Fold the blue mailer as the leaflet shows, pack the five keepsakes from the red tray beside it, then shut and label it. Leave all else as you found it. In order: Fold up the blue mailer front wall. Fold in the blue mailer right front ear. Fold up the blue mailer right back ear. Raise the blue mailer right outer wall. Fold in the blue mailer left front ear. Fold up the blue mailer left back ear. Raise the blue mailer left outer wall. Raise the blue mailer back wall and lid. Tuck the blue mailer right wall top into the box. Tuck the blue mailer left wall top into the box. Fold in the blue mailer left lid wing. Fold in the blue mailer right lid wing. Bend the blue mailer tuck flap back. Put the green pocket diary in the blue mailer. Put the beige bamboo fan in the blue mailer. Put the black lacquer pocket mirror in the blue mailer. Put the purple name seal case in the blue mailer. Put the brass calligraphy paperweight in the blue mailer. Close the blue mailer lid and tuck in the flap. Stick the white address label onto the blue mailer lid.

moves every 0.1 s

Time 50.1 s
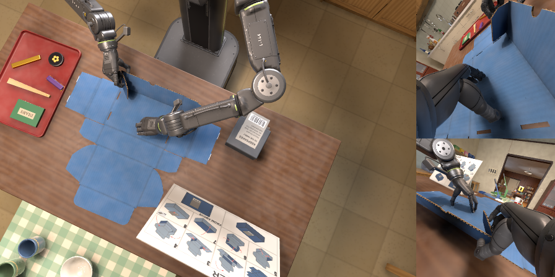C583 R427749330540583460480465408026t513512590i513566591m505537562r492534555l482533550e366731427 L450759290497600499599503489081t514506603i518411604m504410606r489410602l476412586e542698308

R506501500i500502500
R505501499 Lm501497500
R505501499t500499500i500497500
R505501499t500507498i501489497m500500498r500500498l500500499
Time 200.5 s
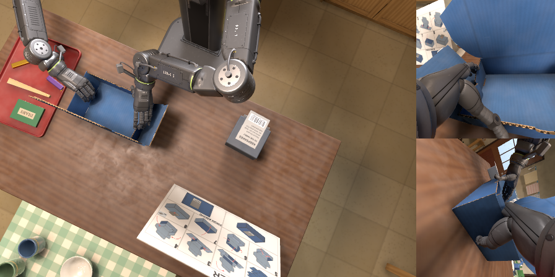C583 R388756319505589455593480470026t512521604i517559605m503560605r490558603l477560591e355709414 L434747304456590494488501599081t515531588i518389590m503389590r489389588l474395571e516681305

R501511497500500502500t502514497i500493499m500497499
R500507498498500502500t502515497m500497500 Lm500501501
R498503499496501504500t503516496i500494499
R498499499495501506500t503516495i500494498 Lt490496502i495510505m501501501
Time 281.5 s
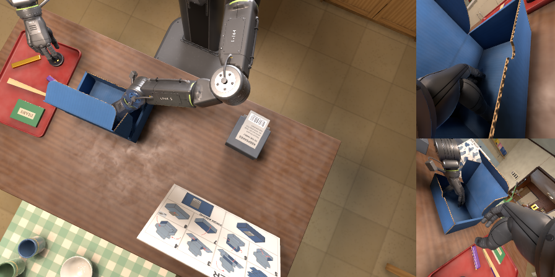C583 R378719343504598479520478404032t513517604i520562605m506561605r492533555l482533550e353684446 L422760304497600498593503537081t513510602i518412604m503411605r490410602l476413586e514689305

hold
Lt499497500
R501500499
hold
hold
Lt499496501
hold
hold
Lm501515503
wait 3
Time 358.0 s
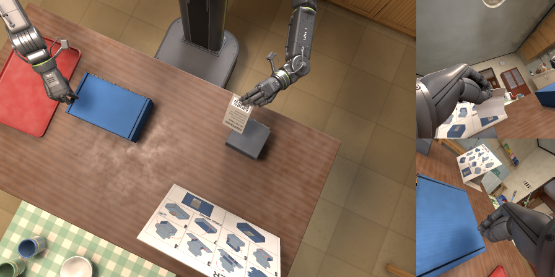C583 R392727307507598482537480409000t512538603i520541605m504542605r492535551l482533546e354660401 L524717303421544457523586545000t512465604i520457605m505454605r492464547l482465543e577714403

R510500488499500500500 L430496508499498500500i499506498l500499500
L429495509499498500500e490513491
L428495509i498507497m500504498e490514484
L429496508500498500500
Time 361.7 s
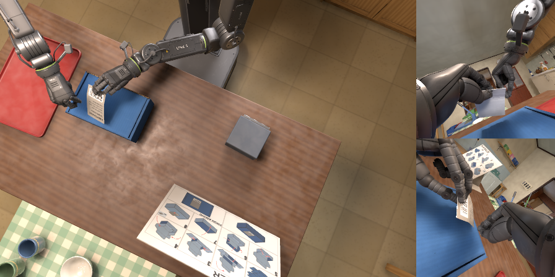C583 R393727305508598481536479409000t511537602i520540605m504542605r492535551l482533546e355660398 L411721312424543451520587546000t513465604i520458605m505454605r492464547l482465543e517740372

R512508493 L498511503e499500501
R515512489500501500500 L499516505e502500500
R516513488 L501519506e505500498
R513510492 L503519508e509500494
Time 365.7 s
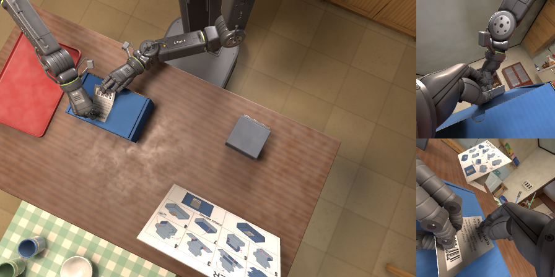C583 R404740298508598480536478409000t513545600i519538604m505539603r492536548l482535543e360672388 L411737318429543444516587548006t513469604i520452605m506450604r492465548l481465543e519740373

Lt499512500r500501505l501501504
Rm498484489 Lt499511499l501501503
Rt503523484i496487493m498487492r499501498l500501498 Lr500500502l501501505
Rt501516490i498491496m498491496 Lt500504500m499500501r500500502
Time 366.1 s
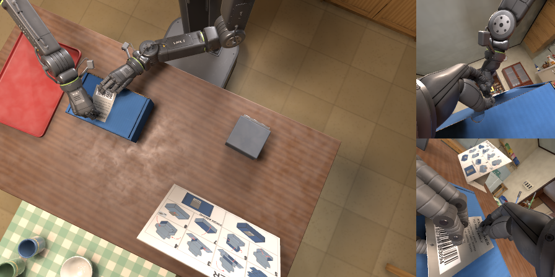C583 R404740298508598480536478409000t513546600i519538604m505539603r492537546l482536542e360672388 L411737318429543444516587547023t512480603i520445605m506445605r492466552l482467548e518740373

Rt500508495i500495498m499495498 Ll500501503
Rt499500499i503498500m498499501r500501498l500501499 Lr500500502l500500501
Rt499495500i505501501m499505505r500500499l500499500 Lt501500501r500500502l500500501
Rr500499502l501499502 Lt501499501
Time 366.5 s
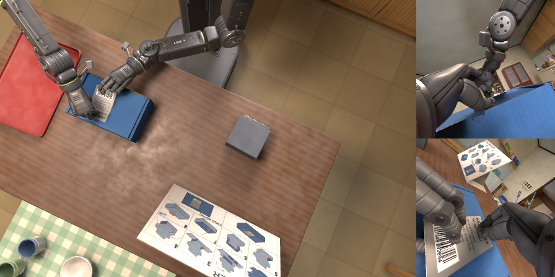C583 R403740298508598480536478409000t513544600i521538604m504536603r491537545l481536541e360672388 L411737318429544444516587547023t512480604i520445605m505445606r492466555l482467550e519740373

Rt497496500r500499504l501498503 L501500502
Rr500499504l501499504 L503499507t502498500
Rr500499503 L506499513
Ri502503501l500499502 L509499517t500497500
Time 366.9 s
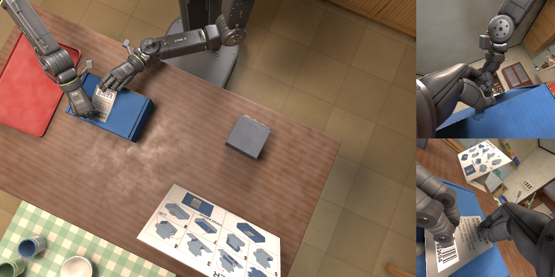C583 R403740298507598480536479409000t513543600i521538604m504536603r492535550l482534545e360672388 L412737321429544445516587548021t513479604i520445605m505445606r492466555l482467550e520740374

Rt496497500m499504503 L512497517
Rr500500501 L521488508e521501504
L532479497501500498500t500502500i500497500m500497500e531499493
L543475484503499493500t500508500i500491500m500491500e540496482
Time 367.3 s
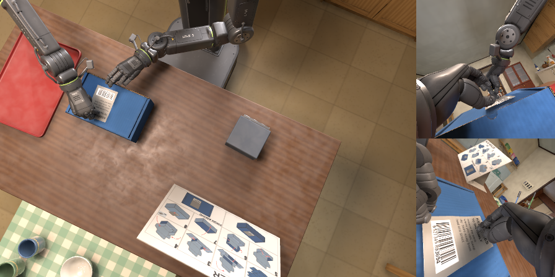C583 R403740298508598480536478409000t513542599i521538604m504536602r492535551l482533546e360672388 L420733323430545445517586548022t513478605i520443605m505444606r492466555l482467550e526740376

R501505501 L549477475505498487500t500514500i500486500m500486500e544491471
R501498502t495497500i502504501 L552480471507498482500t500517500i500483500m500483500e545486459
R502490502501501500500i503504501m499505504 L551483470508499480500t500518500i500482500m500482500e545479451
R503485505503506500500 L551484470509499478500t500518500i500482500m500482500e543473447
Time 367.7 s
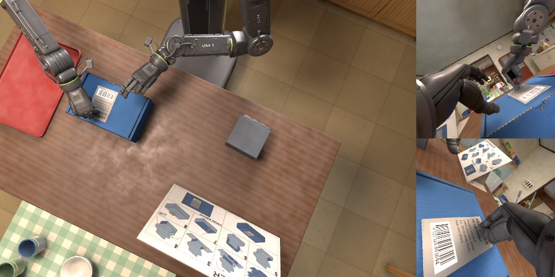C583 R404739298507598481535480409000t512542599i522539604m503537604r492535551l482533546e360672388 L438727312442562448532577555063t513498605i520422606m505423606r492466555l482467550e542736364

R505483508504512500500 L551484471509498478500t500516498i500486499m500484499e541467447
R506489511505518500500 L552484471509498478500i499492498
R507494511506521500500 L549485472508498479500
R506497511506522500500 L535490480506499485500m500499500
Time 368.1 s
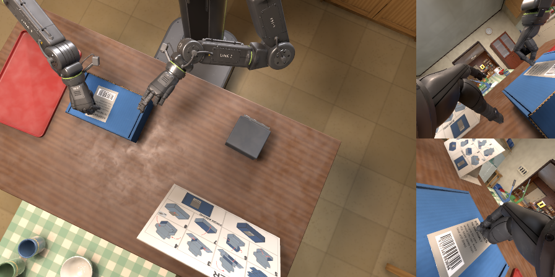C583 R405736302504599486516486402000t512542599i522539604m503537604r492535551l482533546e359673390 L455722303460579454548561563081t513510603i519414605m505410605r492466555l482467550e555724347

R506498511507523501500e505505492 L519494490503499492500
R506498512507523501500e505503491
R507498513506522501500e506501489
R507499513506522500500t495497500
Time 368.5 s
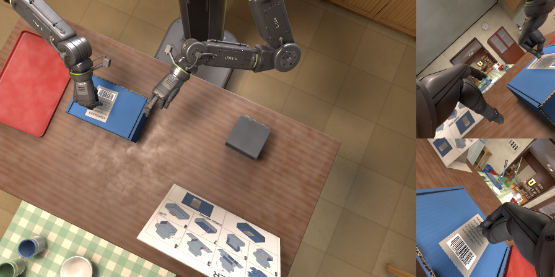C583 R407735306501600493489493401000t512542598i522539604m503537604r492535551l482533546e360675388 L458721301464582455551557564081t513511603i519414605m505410605r492466555l482467550e558721344

R506501512507521500500
R506507509506518500500
R504514507504513501500
R503515504i503504501 L500500501
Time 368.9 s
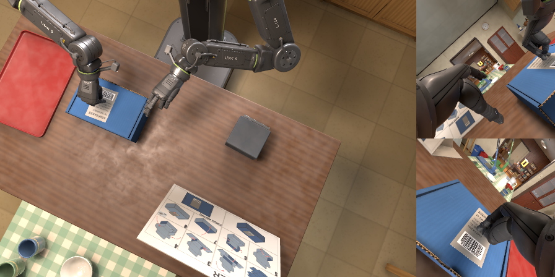C583 R409738309500600499470499405000t512542598i522539604m503537604r492535551l482533546e363677384 L458721301464582455551557564081t513511603i519414605m505410605r492466555l482467550e558721344

R501513503501503501500
R500510502501501500500
R500508501
Rt495497501
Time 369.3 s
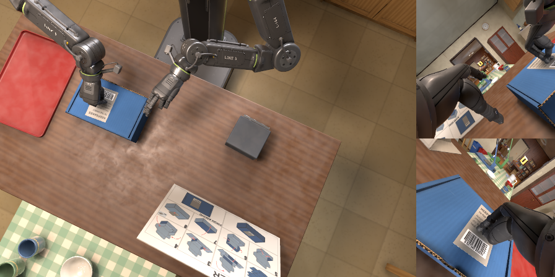C583 R409741309500600500468500405000t512542598i521538604m503537604r492535551l482533546e363679383 L458721301464582455551558564081t513511603i519414605m505410605r492466555l482467550e558721344

Rm500504502
hold
Li501497499
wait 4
Rm499504502 L499500500
hold
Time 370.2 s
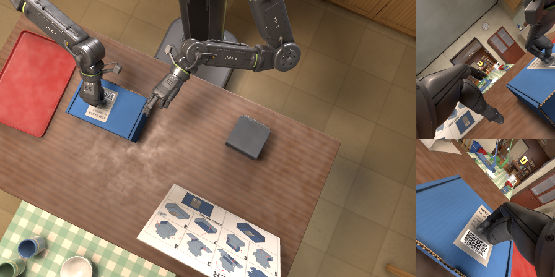C583 R409741309500600500468500405000t512542598i521538604m503537604r492535551l482533546e363679383 L458721301464582455551558564081t513511603i520413605m505410605r492466555l482467550e558721344

hold
hold
hold
hold
hold
hold
hold
hold
Rt495497500
hold
hold
Rt495497501
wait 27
Rt495496501i504505502
Rt495490502i506512503m500511504r500499501l501500501
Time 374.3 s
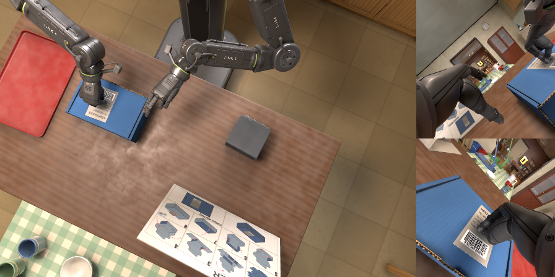C583 R409740309500600500468500405000t512542598i521538604m503538604r492535551l482533546e364679383 L458721301464582455551558564081t513511603i520413605m505410605r492466555l482467550e558721344

Rt494469505i507529504m499528506r500500502
Rt494455504i506543502m498545504r500500503l500500501
Rt497455501i505546500m499543502l500500501
Rt501474498i498539496m501537498l500500501
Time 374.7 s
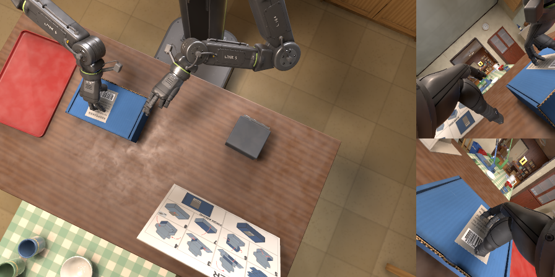C583 R409740310500600499468499405062t507497602i527580607m503565606r492535554l482533547e363679384 L458721302464582455551558564081t513511603i520413605m505410605r492466555l482467550e558721344

Rt501489499i493526492m503536494r500500501l500500501
Ri495506498m503535493l500500501
Rt501500501i499498500m504529493l500500501
Rm504516496r500499501l500500501
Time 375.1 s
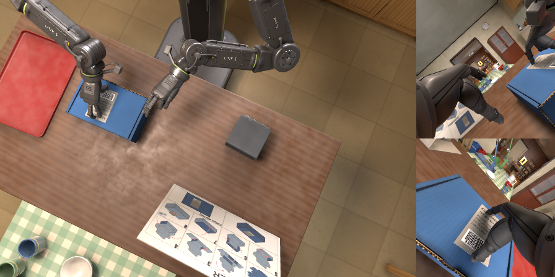C583 R409741309499600499468499405080t508492602i521591604m507603599r492535554l482533549e364679383 L458722301464582455551557564081t513511603i520413605m505410605r492466555l482467550e558721343

Rt503500501i500494502m501497502l500500501
R501503503t503500501i499494502m498485506
Ri498494502m497483506
Rt502501501i498494502m498488504l501500501
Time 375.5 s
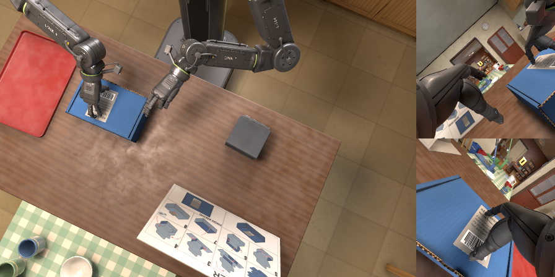C583 R409741309499600498468498405080t511492603i520587605m506596603r492534555l482533549e364679383 L458721301464582455551558564081t513511603i520413605m505410605r492466555l482467550e558721344

Ri498495501m499487503
Ri498495501m499486503
Ri499496500m499485503
Ri499497499m500485503
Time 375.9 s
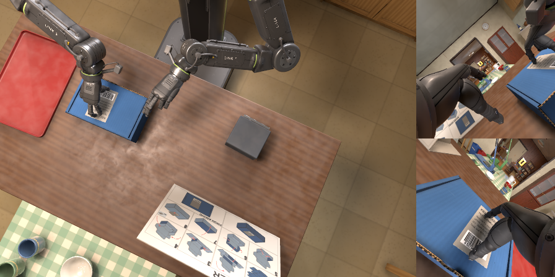C583 R409741308499600498468498405080t512492604i519583606m505592604r492534555l482533550e363679384 L458722301464582455551558564081t513511603i520413605m505410605r492466555l482467550e558721344

Rt501500500i500500498m500484502
Ri500501498m500484502
Ri501502499m499483502
Ri501503500
R501504503i501502501m499482503
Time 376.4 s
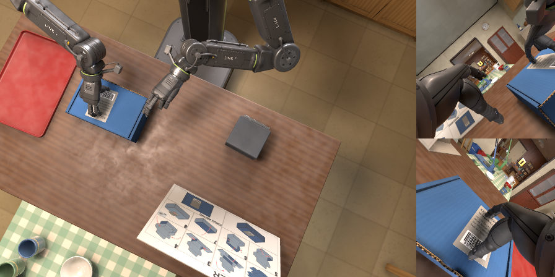C583 R409741308499600498468498405080t513492604i519585604m505590604r492534555l482533550e363679384 L458722301464582455551558564081t513511603i520413605m505410605r492466555l482467550e558721344

R501498503
R499489504i500500501
R492481508500496499500t500497499i500502499m500490502
R482474512496492500500m500504500e482483526
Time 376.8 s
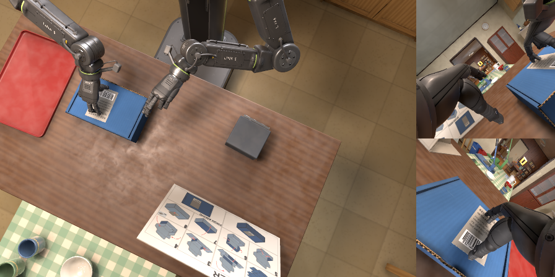C583 R408738309500600499469499405076t513492604i520587605m505574607r492534555l482533550e362678385 L458722301464582455551557564081t513511603i520413605m505410605r492466555l482467550e558721344

R472473519493487500500m501513499e475482543
R465476524491484500500m501513498e474482554 L500499502
R461479526489482500500m500509498
R459480526489481501500
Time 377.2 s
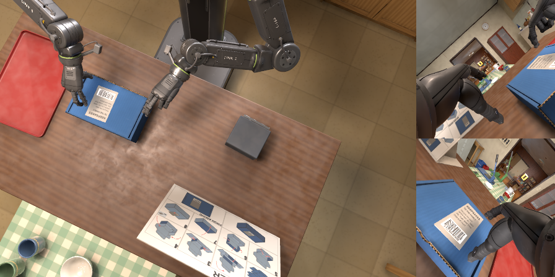C583 R397729316500599489486489402080t513490603i519585605m505588605r492534555l482533550e354672401 L458721301464582455551558564081t513511603i520413605m505410605r492466555l482467550e558721344

R459480526489481501500m500502500
R460480526489481501500
R460480526489481500500
R461481525489482500500
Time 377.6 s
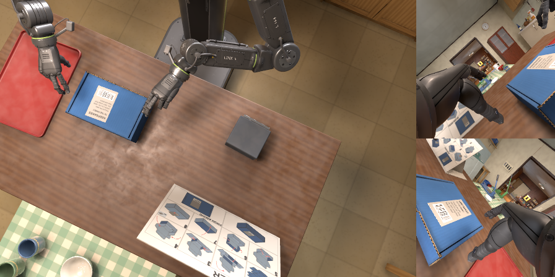C583 R384723324503597477509477403080t513490603i519585605m505590605r492534555l482533550e350667423 L458721301464582455551557564081t513511603i520413605m505410605r492466555l482467550e558721344

R470485518491488500500
hold
R495496502498498500500
R500499500
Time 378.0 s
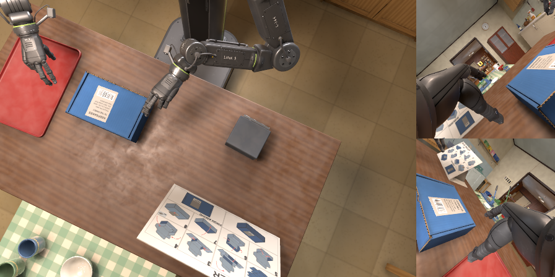C583 R376719328506595469519469407080t513490603i519585605m505590605r492534555l482533550e350665433 L458721301464582455551557564081t513511603i520413605m505410605r492466555l482467550e558721344

hold
hold
hold
hold
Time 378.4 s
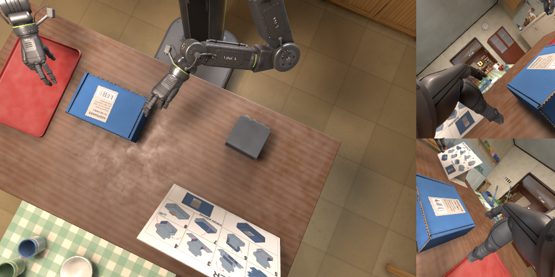C583 R376719328506595470519469407080t513490603i519586605m505590605r492534555l482533550e350665433 L458721301464582455551557564081t513511603i520413605m505410605r492466555l482467550e558721344

hold
hold
hold
hold
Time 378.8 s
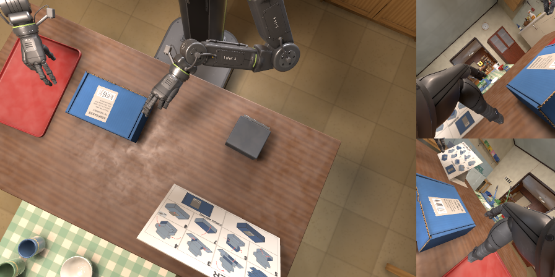C583 R376719328506595470519469407080t513490603i519586605m505590605r492534555l482533550e350665433 L458722301464582455551557564081t513511603i520413605m505410605r492466555l482467550e558721344

hold
hold
hold
hold
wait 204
done
